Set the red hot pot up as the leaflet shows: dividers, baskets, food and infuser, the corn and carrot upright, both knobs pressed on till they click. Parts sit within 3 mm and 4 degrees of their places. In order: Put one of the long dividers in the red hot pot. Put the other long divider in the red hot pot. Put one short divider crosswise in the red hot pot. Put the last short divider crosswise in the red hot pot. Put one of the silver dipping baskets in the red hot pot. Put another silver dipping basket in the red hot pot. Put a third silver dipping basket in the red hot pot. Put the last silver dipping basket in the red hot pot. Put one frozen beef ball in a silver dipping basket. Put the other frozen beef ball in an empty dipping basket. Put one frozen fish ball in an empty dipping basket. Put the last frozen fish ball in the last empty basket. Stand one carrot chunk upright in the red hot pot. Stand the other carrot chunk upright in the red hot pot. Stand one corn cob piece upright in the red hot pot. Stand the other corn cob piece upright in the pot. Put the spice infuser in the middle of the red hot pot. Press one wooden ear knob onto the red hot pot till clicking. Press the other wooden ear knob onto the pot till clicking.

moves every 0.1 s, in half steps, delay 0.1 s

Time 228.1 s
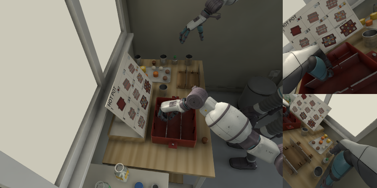C548 R576678533499600500400499491119t521486652i530630654m506630655e697599597 L520715395492600501598508482001t521454653i529432655m506432654e636693319

Lt500503500i500497500m500497500
Lt500504500i500496500m500496500
hold
Li500497500m500497500
hold
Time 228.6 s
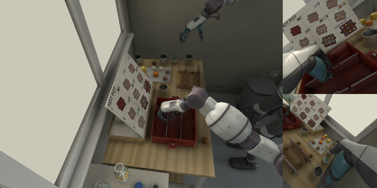C548 R576678533499600500400499491119t521486652i530630654m506630655e697599597 L520715395492600501598508482009t521457653i529428655m506428654e636693319

hold
hold
Lt500501501
L500494500
L500472500
L500448500
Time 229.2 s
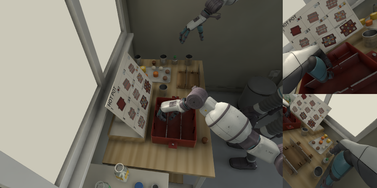C548 R576678533499600500400499491119t521486652i530630654m506630655e697599597 L520715395492600501598508482012t521458653i529426655m506426654e636693319

L502436502
L506442511
L516462535
L528482562
L539498584
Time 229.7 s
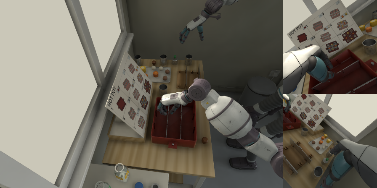C548 R576678533499600500400499491119t521486652i530630654m506630655e697599597 L521702398492600501598508482012t521458654i529426655m506426654e631691320

L543498594e490522557
L544500599e490520561
L545498597
L545500597
L545502597
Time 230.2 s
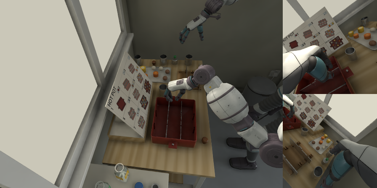C548 R576678533499600500400499491119t521486652i530630654m506630655e697599597 L532701422492600501598508482012t521458654i529426655m506426654e629697335

L545500597
L545500597e492514572
L545500597e492512572
L545500597500502498500e496510574
L546500599e483500562
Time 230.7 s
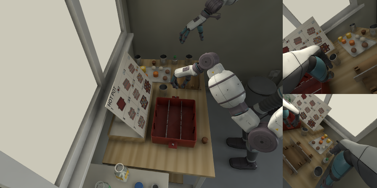C548 R576678533499600500400499491119t521486652i530630654m506630655e697599597 L544701447492600501598508482012t521458654i529426655m506426654e628702354

L544498599e469490552
L545500595e478494559
L545502595e494502572
L543500592e503504578
L538502586e506500572
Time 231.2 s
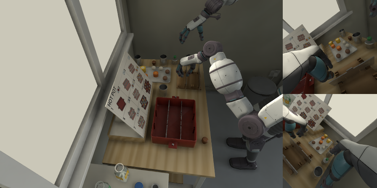C548 R576678533499600500400499491119t521486652i530630654m506630655e697599597 L556701472493600501598507481012t521458654i529426655m506426654e625702371

L528512562
L516524535
L506520511
L502508502
hold
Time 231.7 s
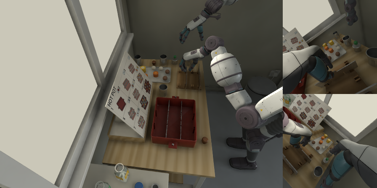C548 R576678533499600500400499491119t521486652i530630654m506630655e697599597 L562705486493600501598507481012t521458654i529426655m506426654e627702382

hold
L500518500
L500538502t500497500i501502500m500501500
L500548500t500494500i501505500m500504500
L500542500t500494500i500505500
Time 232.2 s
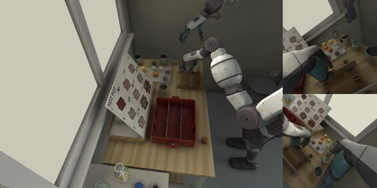C548 R576678533499600500400499491119t521486652i530630654m506630655e697599597 L562709486493600501598507481011t521458654i530427655m506426654e628703381

L500526500t500494500i500505500m500504501
Lt500495500i500506500m500504501
Lt500500499i500501500m500505500
Lt500495498i500504498m500501499
Lt501487496i499508497m500502498
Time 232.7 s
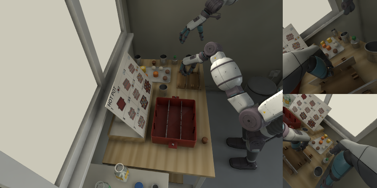C548 R576678533499600500400499491119t521486652i530630654m506630655e697599597 L562714486493600501598507481000t521453654i530432656m506432655e631704380

Lt502480493i499511495m501504497
L500496500t502480493i499513495m501505497e492496497
L500482500m500506497
L500462500
L500440500
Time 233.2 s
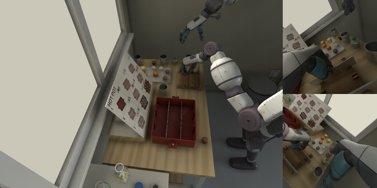C548 R576678533499600500400499491119t521486652i530630654m506630655e697599597 L562713486493600501598507481000t521450653i530432655m506432654e629704379

L498424498
L496418489e467484517
L492424474e465484502
L483442455498508500500
L477462441498516500500
